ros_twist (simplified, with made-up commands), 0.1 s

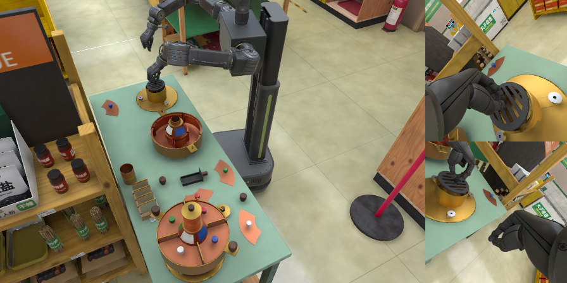R 508 -280 172, 0 0 -100, 80 60 0, 0, tips 8 40 102, 18 39 104, 5 37 58, -8 34 51, -18 33 46. L 497 -48 125, 0 0 -100, -99 -16 0, 6, tips 12 -27 104, 20 -46 105, 4 -46 105, -8 -36 47, -19 -36 42. Base. Camera 453 1388 1170, -13 -66 -74, -98 18 1

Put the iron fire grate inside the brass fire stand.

right_twist: {linear: {x: 0.000, y: 0.000, z: 0.000}, angular: {x: 0.00, y: 0.00, z: 0.00}}
right_gripper: {position: 0.000}
right_thumb: {thumb_x: 0.000, thumb_y: 0.000, thumb_z: 0.000}
right_index: {index_x: 0.000, index_y: 0.000, index_z: 0.000}
right_middle: {middle_x: 0.000, middle_y: 0.000, middle_z: 0.000}
right_ring: {ring_x: 0.000, ring_y: 0.000, ring_z: 0.000}
right_little: {little_x: 0.000, little_y: 0.000, little_z: 0.000}
left_twist: {linear: {x: 0.000, y: -0.002, z: -0.009}, angular: {x: -0.01, y: -0.08, z: -0.13}}
left_gripper: {position: 0.000}
left_thumb: {thumb_x: 0.000, thumb_y: 0.000, thumb_z: 0.000}
left_index: {index_x: 0.000, index_y: 0.000, index_z: 0.000}
left_middle: {middle_x: 0.000, middle_y: 0.000, middle_z: 0.000}
left_ring: {ring_x: 0.000, ring_y: 0.000, ring_z: 0.000}
left_little: {little_x: 0.000, little_y: 0.000, little_z: 0.000}
cmd_vel: {linear: {x: 0.000, y: 0.000}, angular: {z: 0.00}}
